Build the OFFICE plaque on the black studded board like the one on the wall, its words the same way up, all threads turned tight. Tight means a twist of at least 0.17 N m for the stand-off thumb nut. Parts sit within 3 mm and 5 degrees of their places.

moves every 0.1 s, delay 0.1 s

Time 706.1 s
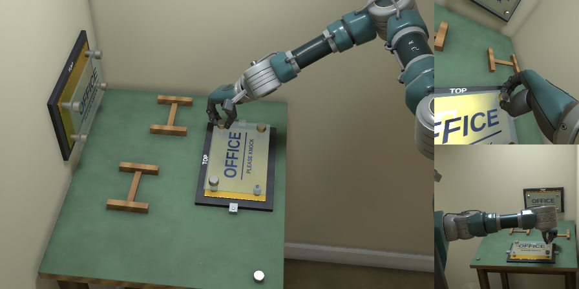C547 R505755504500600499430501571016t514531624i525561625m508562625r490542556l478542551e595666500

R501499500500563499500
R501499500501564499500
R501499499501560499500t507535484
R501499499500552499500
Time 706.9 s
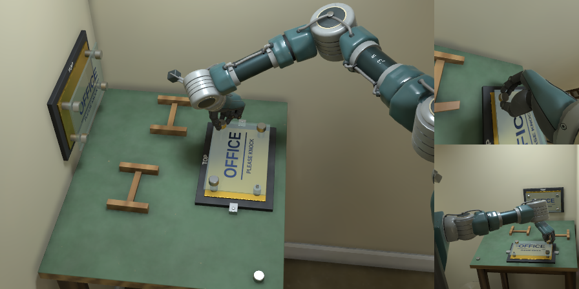C547 R504755505499600501567500574016t512531624i525561625m508563625r490543556l478542551e564674492

R502499499499534499500
R503499499500519500500t514535484m497482491
hold
Rt517534484
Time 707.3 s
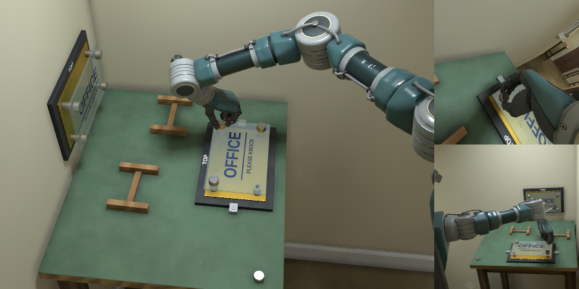C547 R504755505500600501593499537014t509532623i526560625m507562625r490543556l478542551e557676488

R503499499i495484493m501486493
Rt510520493i497491497m501493497
R502499499500498500500t500502500i500499500m501500500
R502499500500487500500t499499500i500501500m500501500
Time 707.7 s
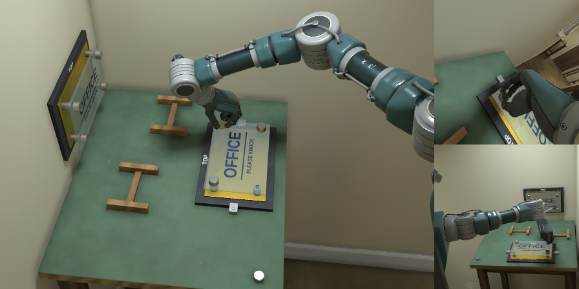C547 R504755505500600501593500537013t510532623i526560625m504560624r490543556l478542551e557676488

R502499500499469500500t500499500i500502500m500502500
R502500500499455500500t500499500i500502500m499502500
R501500499500449500500t500499499i500502500m499503500
R501500499500448500500t502497499i499505500m500505500r500499502l500499501
